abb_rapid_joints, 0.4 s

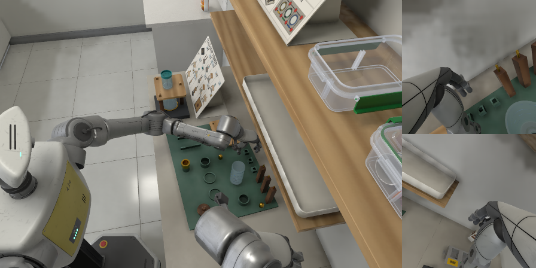R joints 93 58 -48 87 -106 96 -135, 658 -170 529, 0 0 -100, 100 0 0, 104, tips 9 -10 133, 25 112 135, 7 113 135, -11 113 131. L joints 35 44 -27 90 28 -75 46, 742 399 139, 2 1 -100, -96 -26 -2, 66, tips 12 -10 134, 26 -92 136, 7 -92 135, -11 -43 71. Torso joints 796. Base. Camera 510 -342 1200, 1 62 -78, 100 -1 0
T_ROB_R: MoveAbsJ [92.7,58.2,-47.8,87.1,-106.4,96.3,-134.8], vmax, fine, tool0;
T_ROB_R: g_MoveTo 103.7;
T_ROB_R: Set_thumb [8.8,-9.9,133.1];
T_ROB_R: Set_index [24.9,112.2,134.9];
T_ROB_R: Set_middle [6.5,112.7,135.3];
T_ROB_R: Set_ring [-11.4,113.1,131.3];
T_ROB_L: MoveAbsJ [35.3,44.4,-26.7,90.4,28.0,-75.3,45.8], vmax, fine, tool0;
T_ROB_L: g_MoveTo 65.6;
T_ROB_L: Set_thumb [11.9,-9.9,134.3];
T_ROB_L: Set_index [25.8,-91.7,135.6];
T_ROB_L: Set_middle [6.9,-91.6,135.4];
T_ROB_L: Set_ring [-10.7,-43.3,71.4];
Set_torso [796.2];
Set_base [0.0,0.0,0.0];

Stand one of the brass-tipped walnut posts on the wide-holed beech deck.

T_ROB_R: MoveAbsJ [92.7,58.3,-47.7,87.2,-106.3,96.4,-134.7], vmax, fine, tool0;
T_ROB_L: MoveAbsJ [41.0,37.6,-30.7,80.0,24.6,-71.5,46.0], vmax, fine, tool0;
T_ROB_L: g_MoveTo 65.7;
T_ROB_L: Set_thumb [11.6,-10.2,134.2];
T_ROB_L: Set_index [25.8,-91.2,135.6];
T_ROB_L: Set_middle [6.9,-91.9,135.5];
T_ROB_L: Set_ring [-10.8,-43.6,71.0];
Set_base [-0.1,0.2,0.0];
